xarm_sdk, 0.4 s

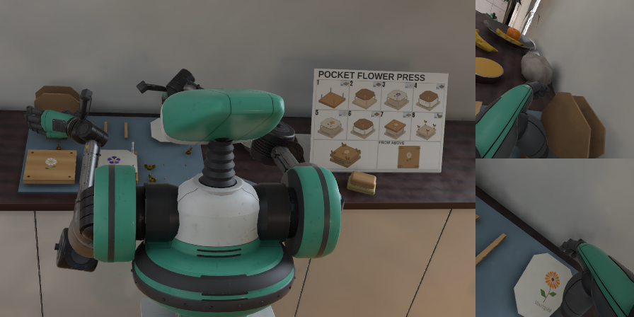R 739 40 51, -1 0 -100, 100 1 -1, 96, tips 15 -28 114, 21 121 115, 4 122 115, -13 123 112, -29 119 90. L 731 362 88, 94 2 -34, 1 -100 -1, 96, tips 15 27 114, 21 -121 115, 4 -122 116, -13 -122 112, -28 -117 92. Base. Camera -918 218 1184, 78 -19 -60, -15 -98 12
right.set_servo_cartesian([739.4, 40.5, 50.7, -179.3, 0.0, 90.4])
right.set_gripper_position(850)
right.move_thumb(14.8, -28.0, 113.6)
right.move_index(20.9, 121.0, 114.5)
right.move_middle(3.9, 121.8, 115.3)
right.move_ring(-12.6, 122.6, 111.9)
right.move_little(-28.7, 118.8, 90.3)
left.set_servo_cartesian([731.2, 361.8, 87.8, -178.0, -70.3, -1.2])
left.set_gripper_position(850)
left.move_thumb(15.0, 26.7, 114.2)
left.move_index(21.0, -120.6, 114.7)
left.move_middle(3.8, -121.6, 116.1)
left.move_ring(-12.7, -122.2, 112.3)
left.move_little(-28.2, -116.9, 92.4)
base.move(0.0, 0.0, 0.0)

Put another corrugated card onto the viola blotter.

right.set_servo_cartesian([739.6, 40.4, 50.6, -179.3, 0.0, 90.4])
right.move_thumb(15.0, -28.6, 113.5)
right.move_index(20.9, 121.1, 114.4)
right.move_middle(3.8, 121.7, 115.0)
right.move_ring(-12.7, 123.1, 111.2)
right.move_little(-28.5, 119.0, 90.0)
left.set_servo_cartesian([755.2, 360.6, 83.4, -178.2, -70.3, -1.0])
left.move_thumb(14.9, 27.1, 114.0)
left.move_index(20.9, -119.8, 115.1)
left.move_little(-28.4, -117.8, 92.0)
base.move(0.1, 0.0, 0.0)
